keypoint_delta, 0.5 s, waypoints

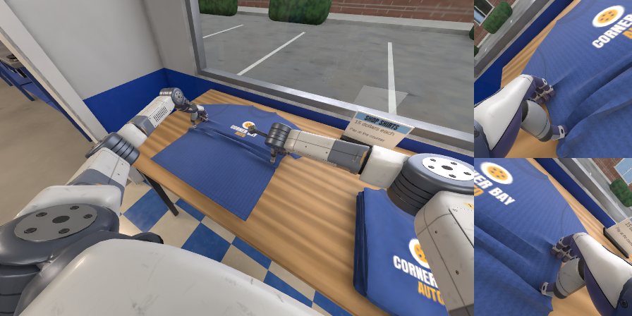R 172 516 464, 0 100 0, 54 0 84, 56, tips 15 10 124, 21 82 125, 4 81 125, -13 81 122, -27 83 109. L -197 516 700, 1 100 0, -54 1 -84, 59, tips 15 -8 124, 21 -84 125, 4 -82 125, -12 -81 122, -28 -83 109. Base. Head 24 49. Camera 532, 0 75 66, 100 0 0

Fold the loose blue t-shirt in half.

R500504500530500547470500452t503546487i500475495m500485497r500491500l500492500 L500505501530499549467501449t504450486i499527495m500515497r500507500l500507500 B500499500 E499500
